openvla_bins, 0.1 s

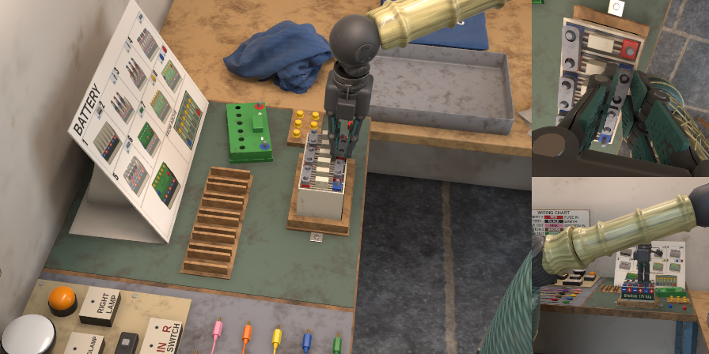R 146 -68 1497, -2 71 70, 98 15 -12, 16. Camera 1133, 2 -71 -70

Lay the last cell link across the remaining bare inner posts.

128 128 128 128 128 128 70
